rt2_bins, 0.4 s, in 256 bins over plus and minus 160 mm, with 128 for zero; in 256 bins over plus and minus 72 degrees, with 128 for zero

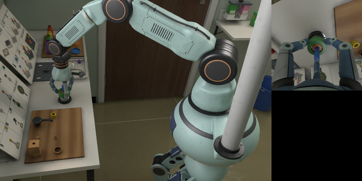R 596 -89 54, 0 -1 -100, 39 92 0, 47, tips 0 -31 146, 28 16 146, -28 16 146. Base. Camera 142 754 835, 10 -77 -63, -97 -21 10

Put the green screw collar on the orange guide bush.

0 128 128 118 128 128 128 197 128 128 128 128 128 128 128 128 128 128 128 128
